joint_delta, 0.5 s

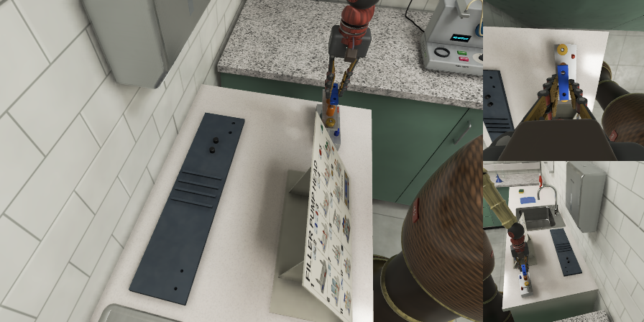R joints 31 16 33 100 0 31 48, 466 -262 177, 0 1 -100, -98 -18 0, 21. Torso joints 434. Base. Camera 480 479 779, 21 -56 -81, -94 -33 -1

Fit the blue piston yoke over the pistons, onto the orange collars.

R502510504495500491488495
